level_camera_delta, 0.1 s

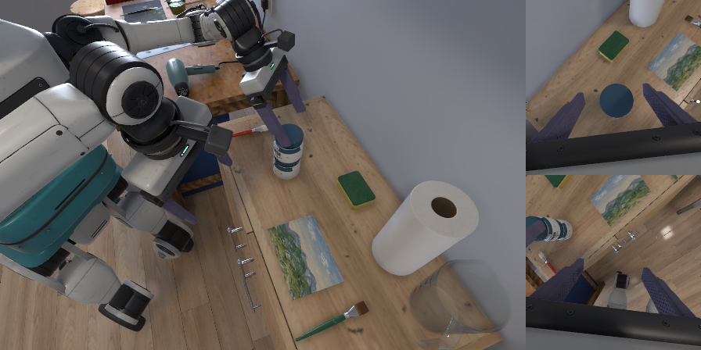R -105 419 261, 12 98 17, -47 21 -86, 108. L 60 488 480, 45 88 -17, -36 0 -93, 108. Camera 673, -2 83 56, 100 2 0

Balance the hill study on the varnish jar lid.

R546527497512505490500 L481472527500500500500
